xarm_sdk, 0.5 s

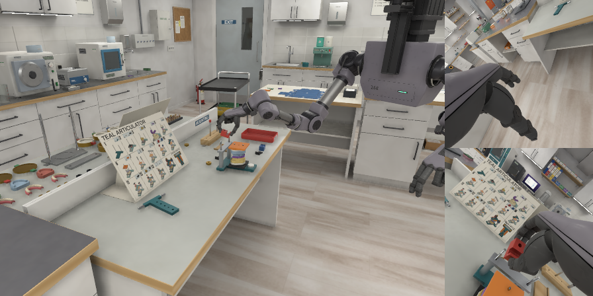R 641 -435 202, 19 -22 -96, 66 -70 29, 37, tips 15 21 124, 23 73 125, 5 73 125, -12 43 56, -28 40 51. L 470 360 214, 0 0 -100, -98 17 0, 96, tips 15 10 124, 26 -103 125, 5 -104 125, -11 -40 66, -27 -37 59. Base. Camera 1418 652 650, -53 -76 -37, -82 57 0
right.set_servo_cartesian([640.9, -435.1, 201.5, 163.0, 0.5, 43.1])
right.set_gripper_position(328)
right.move_thumb(14.9, 20.9, 124.0)
right.move_index(22.8, 72.9, 125.2)
right.move_middle(5.0, 73.0, 125.2)
right.move_ring(-11.8, 42.7, 55.6)
right.move_little(-27.7, 39.9, 51.4)
left.set_servo_cartesian([469.7, 360.5, 214.1, -179.8, 0.1, -100.1])
left.set_gripper_position(850)
left.move_thumb(14.8, 10.0, 123.7)
left.move_index(25.7, -103.3, 124.8)
left.move_middle(5.0, -104.0, 125.4)
left.move_ring(-11.3, -40.0, 65.7)
left.move_little(-27.0, -37.4, 59.4)
base.move(0.0, 0.0, 0.0)

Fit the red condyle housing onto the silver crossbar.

right.set_servo_cartesian([652.6, -429.0, 183.2, 162.1, -0.1, 35.2])
right.set_gripper_position(196)
right.move_thumb(15.9, 37.6, 121.0)
right.move_index(21.9, 64.9, 124.2)
right.move_middle(5.0, 64.8, 122.9)
right.move_ring(-11.6, 41.9, 56.3)
right.move_little(-27.5, 40.0, 51.3)
left.set_servo_cartesian([469.5, 360.1, 213.9, -179.8, -0.1, -100.1])
left.move_thumb(14.9, 10.2, 123.8)
left.move_index(25.8, -103.3, 124.8)
left.move_middle(5.0, -104.5, 125.4)
left.move_ring(-11.4, -40.0, 65.8)
left.move_little(-27.4, -37.8, 59.0)
